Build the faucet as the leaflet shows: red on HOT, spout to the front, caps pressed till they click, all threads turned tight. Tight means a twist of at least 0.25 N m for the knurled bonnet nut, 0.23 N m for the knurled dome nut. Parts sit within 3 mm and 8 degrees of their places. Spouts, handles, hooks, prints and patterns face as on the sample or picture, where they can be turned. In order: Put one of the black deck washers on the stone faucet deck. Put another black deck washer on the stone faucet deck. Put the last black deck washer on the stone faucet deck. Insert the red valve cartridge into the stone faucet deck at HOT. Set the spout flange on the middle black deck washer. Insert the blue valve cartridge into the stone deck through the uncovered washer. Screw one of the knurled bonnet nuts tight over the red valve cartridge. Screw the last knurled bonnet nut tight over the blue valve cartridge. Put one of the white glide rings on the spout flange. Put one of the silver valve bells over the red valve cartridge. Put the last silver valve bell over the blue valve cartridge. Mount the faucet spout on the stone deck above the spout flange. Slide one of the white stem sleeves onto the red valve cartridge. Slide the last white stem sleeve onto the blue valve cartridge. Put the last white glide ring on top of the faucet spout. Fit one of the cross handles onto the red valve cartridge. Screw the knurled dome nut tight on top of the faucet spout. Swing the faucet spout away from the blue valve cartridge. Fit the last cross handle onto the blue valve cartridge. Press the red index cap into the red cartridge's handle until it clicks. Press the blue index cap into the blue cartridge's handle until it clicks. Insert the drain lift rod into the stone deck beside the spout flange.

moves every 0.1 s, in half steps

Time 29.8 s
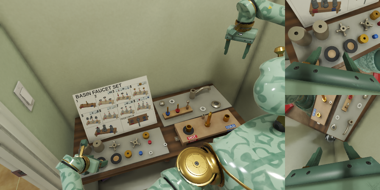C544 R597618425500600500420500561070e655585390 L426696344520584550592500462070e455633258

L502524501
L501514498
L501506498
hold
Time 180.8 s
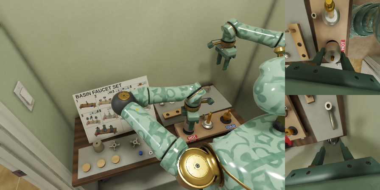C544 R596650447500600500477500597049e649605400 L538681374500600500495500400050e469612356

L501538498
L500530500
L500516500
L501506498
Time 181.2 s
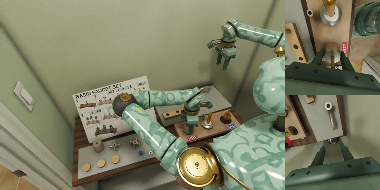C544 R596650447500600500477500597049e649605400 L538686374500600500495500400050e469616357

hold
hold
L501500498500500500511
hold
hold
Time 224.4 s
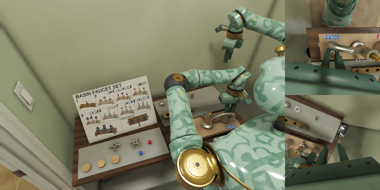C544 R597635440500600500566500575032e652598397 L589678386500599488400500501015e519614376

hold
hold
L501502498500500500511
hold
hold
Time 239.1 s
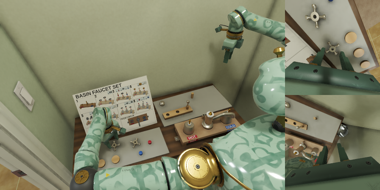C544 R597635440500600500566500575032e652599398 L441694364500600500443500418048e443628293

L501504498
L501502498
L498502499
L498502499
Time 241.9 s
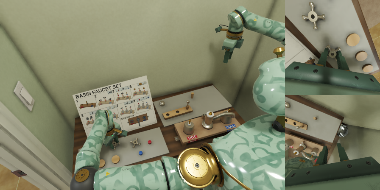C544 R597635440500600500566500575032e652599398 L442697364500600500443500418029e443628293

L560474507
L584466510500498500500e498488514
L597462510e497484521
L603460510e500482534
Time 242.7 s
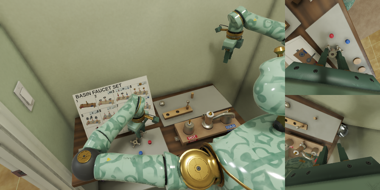C544 R597635440501600500566500575032e652598397 L481682369500600500444500417029e444621307

L606458510
L604460511500498497500
L606460512e529464586
L606460512e540462588
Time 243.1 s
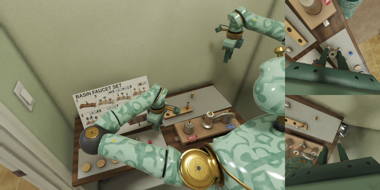C544 R597635440501600500566500575032e652598397 L500675371500600500446500416029e448614324

L607458511e546464588
L606458510500498497500e556468585
L603460510
L594464510
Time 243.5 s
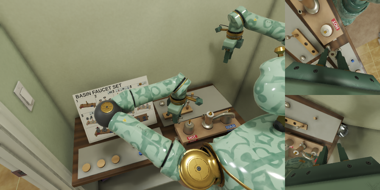C544 R597635440501600500566500575032e652598397 L525665374500600500447500415029e460607343

L573472508501498498500
L547482504
L523492501
L508504499498500499500
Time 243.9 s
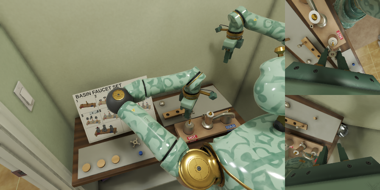C544 R598635440500600500566500575032e652598397 L536661375500600500447500415029e467604351

L503512500
L500514500
L500510500
L500506500
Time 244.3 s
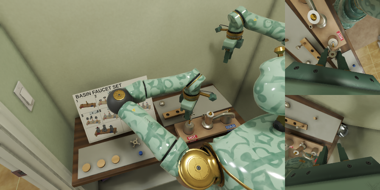C544 R597635440500600500566500575032e652598397 L536664375500600500447500415029e467605352

L500504497
L500502497
hold
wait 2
L508506494
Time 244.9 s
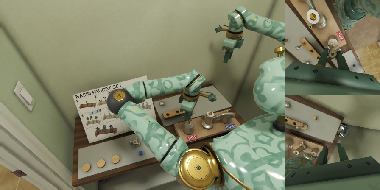C544 R597635440500600500566500575032e652598397 L536665375500600500447500415029e467606352

L514514491
L512516492
L507514495
L500512497
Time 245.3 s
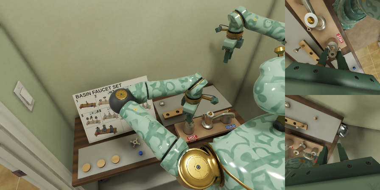C544 R597635440500600500566500575032e652598397 L538668374500600500447500415029e469607354

L498510499
L498508499
L500508500
hold
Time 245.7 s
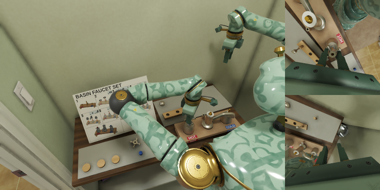C544 R597635440500600500566500575032e652598397 L538670374501600500447500415029e468609354

hold
hold
L501508498
L501516498
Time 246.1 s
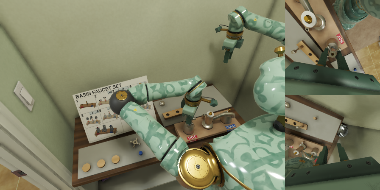C544 R597635440500600500566500575032e652598397 L538671374500600500447500415029e468609354

L498524499
L498532499
L498534499
L498532499
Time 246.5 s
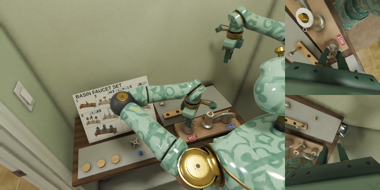C544 R598635440500600500566500575032e652598397 L538676374501600500447500415029e468612355

L498526499
L498526499
hold
hold
L498514499499500502490
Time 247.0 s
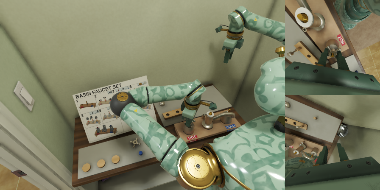C544 R598635440500600500566500575032e652598397 L538676374501600501447501415029e468612355

L498504499499500502511
L498500499
hold
hold
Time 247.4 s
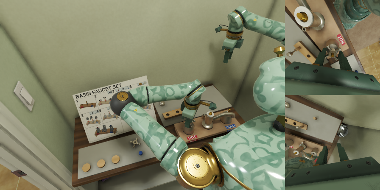C544 R597635440500600500566500575032e652598397 L538676374500600500447500415040e468612355

hold
L501494498
L501488498
L501484498
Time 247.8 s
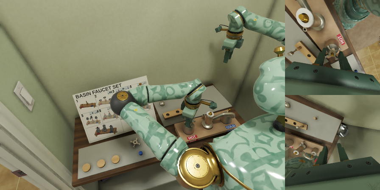C544 R597635440500600500566500575032e652598397 L538674374500600500447500415040e469611355

L499484502
L494486513500496500500
L486486528500488500500
L475480550500478500500
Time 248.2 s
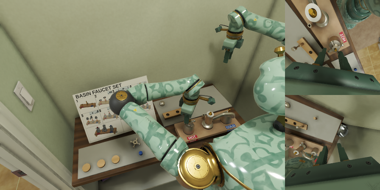C544 R597635440500600500566500575032e652598397 L536671378500600500453500412040e468609354

L467474569500472500500
L459476584500468500500
L457484590500466500509
L457494592502464501500
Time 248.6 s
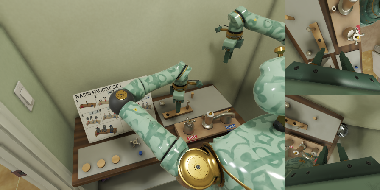C544 R597635440500600500566500575032e652598397 L527667396501600499476499403049e468608353

L457506592502464501500
L458524588502464501500
L460540582502464501500
L463556576503464500500
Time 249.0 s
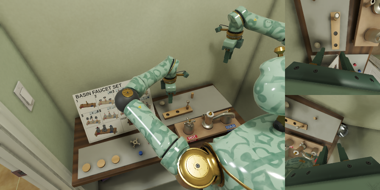C544 R597635440500600500566500575032e652598397 L519671413500600499499499400049e472611358

L467566572502464501500
L467570569502466501500
L469564563503470503500
L478548547503476503500
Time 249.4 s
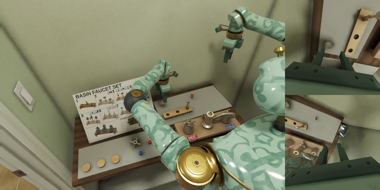C544 R597635440501600500566500575032e652598397 L511687429500600499526499404049e478621365

L488532529503484500500
L495518515503492500500
L499514504
L500514500
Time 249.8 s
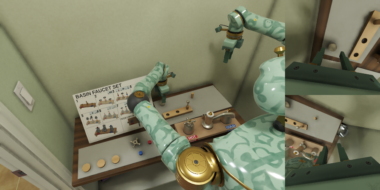C544 R597635440500600500566500575032e652598397 L510691432500600500532500405049e481624366

L501518498
L501514498
L501506498
L500502500
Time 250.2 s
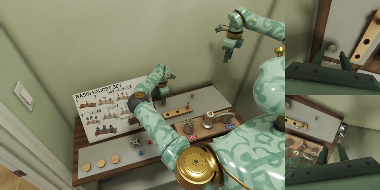C544 R597635440500600500566500575032e652598397 L510694432500600500531500405049e481626367

L498502499
L500502497
hold
hold
hold
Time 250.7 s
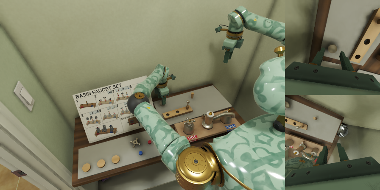C544 R597635440500600500566500575032e652598397 L510694432500600500531500405049e481626366

L501508498
L501516498
L501526498
L501532498
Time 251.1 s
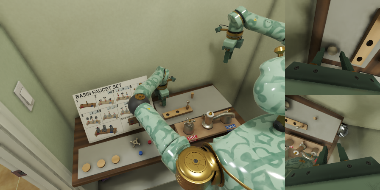C544 R597635440500600500566500575032e652598397 L510699432500600500532500405049e481628367

L501526498
L501514498
L498506499
hold
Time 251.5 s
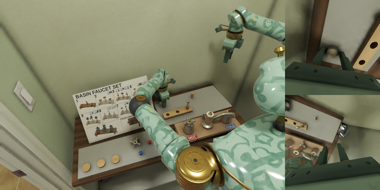C544 R597635440500600500566500575032e652598397 L510702432500600500531500405049e482630367

hold
L501498498500500500473
hold
hold
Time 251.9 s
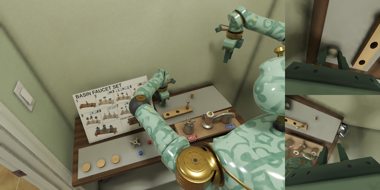C544 R597635440500600500566500575032e652598397 L510702432500600500531500405032e482631367

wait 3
L500490500
L500476500
L501454498
L504438495500496500500
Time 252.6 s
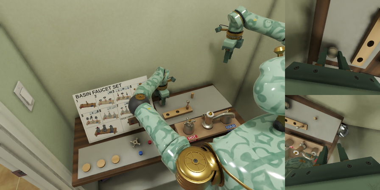C544 R597635440500600500566500575032e652598397 L510697432500600500531500405032e481628367

L509438489500488500500
L516450485500478500500
L523466480500470500500
L527478475500466500500
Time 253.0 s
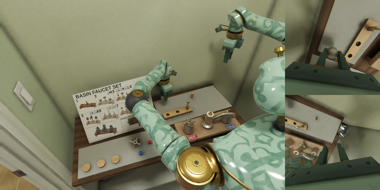C544 R597635440500600500566500575032e652598397 L513686429500600501545501411032e480622365

L526484473498464499500
L527484475498464499500
L527484475500462500500
L528486474500462500500
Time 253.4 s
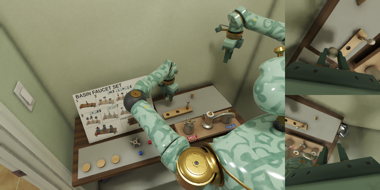C544 R597635440500600500566500575032e652598397 L518683425500600500565500424032e478620364

L528486474500464500500
L527484475500464500500
L527484475500464500500
L528484474498462499500
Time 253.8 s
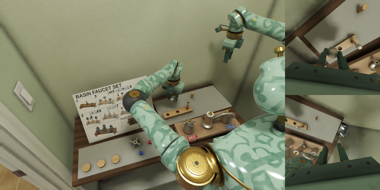C544 R597635440500600500566500575032e652598397 L525680419500600501585500448032e478619364

L528484474498462499500
L527484475500464500500
L525486474500464500500
L526484473500464500500
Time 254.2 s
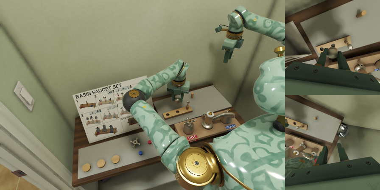C544 R597635440500600500566500575032e652598397 L531677414500600500597500474032e478619364

L528484474500464500500
L528484474500464500500
L527486475498462499500
L527486475498462499500
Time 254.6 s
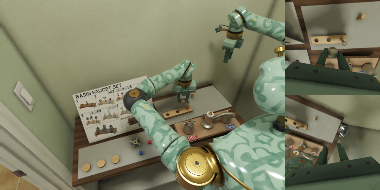C544 R597635440500600500566500575032e652598397 L536674409500600501600500498032e479619364

L528484474500464500500
L528484474500464500500
L528484474500464500500
L527484475499464502500
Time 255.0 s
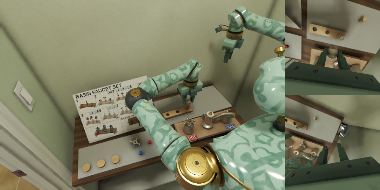C544 R597635440500600500566500575032e652598397 L543671403500600501596500529032e480619365

L527486475499464502500
L528484474500462500500
L526484473500462500500
L525484474498464499500
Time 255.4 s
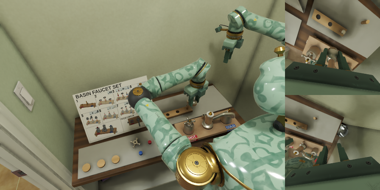C544 R597635440500600500566500575032e652598397 L548668398499600500586500551032e483619367

L528486474498464499500
L528486474500464500500
L527484475500464500500
L528484474500464500500
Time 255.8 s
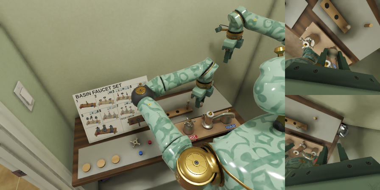C544 R597635440500600500566500575032e652598397 L554665393500600500569500573032e486619369

L528484474500462500500e522510511
L527484475500464500500
L527486475500464500500
L528486474500464500500
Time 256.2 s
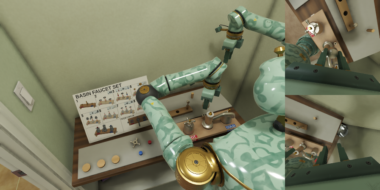C544 R597635440500600500566500575032e652598397 L560662387500600500543500590032e491620371

L528484474500464500500
L525484474500464500500
L525486474500464500500
L525488477498468499500
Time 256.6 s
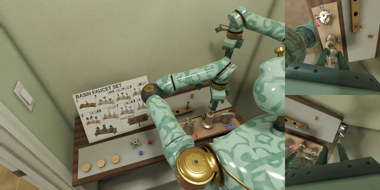C544 R597635440500600500566500575032e652598397 L565659383500600500520500598032e496621373

L519490482498476499500
L512492489500484500500
L505496494500492500500
hold
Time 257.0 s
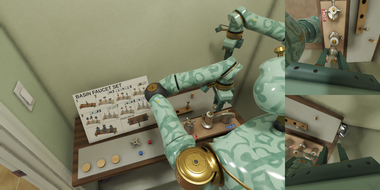C544 R597635440500600500566500575032e652598397 L569657379500600500503500600032e499621374

hold
hold
hold
L500502500
L500506500
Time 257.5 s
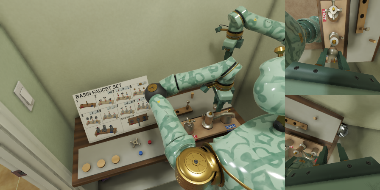C544 R597635440500600500566500575032e652598397 L569658380500600500503500600032e499622374

L500510497
L500514497
L498512499
L500508500
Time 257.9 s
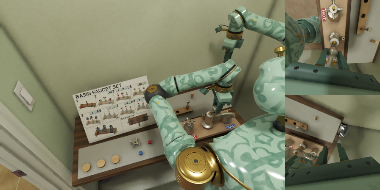C544 R597635440500600500566500575032e652598397 L569660379500600500503500600032e499623374

hold
L501500498
hold
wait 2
L493500499500490500500
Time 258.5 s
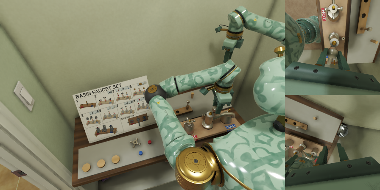C544 R597635440500600500566500575032e652598397 L569661380500600500503500600032e499624374

L486504498500480500500
L479506500500474500500
L476506500500470500500
L482508500499474502500
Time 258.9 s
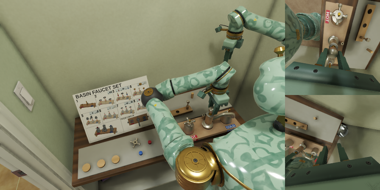C544 R597635440500600500566500575032e652598397 L564662380501600500483500598032e495626373

L490510499500484503500
L497510500502492501500
L501508498
L501510498
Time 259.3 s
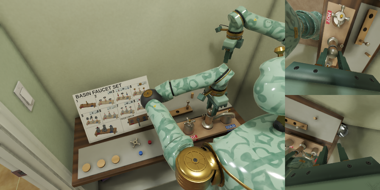C544 R597635440500600500566500575032e652598397 L564665380500600500477500597032e494628373

L503512500
L501512498
L500508497
L500504497
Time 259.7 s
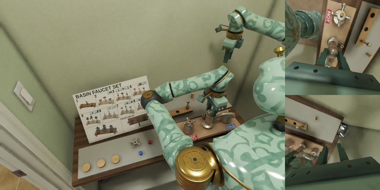C544 R597635440500600500566500575032e652598397 L564667380500600500477500597032e494630373

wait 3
L500502497
hold
hold
L500504497500544500500
L500504497500588500500
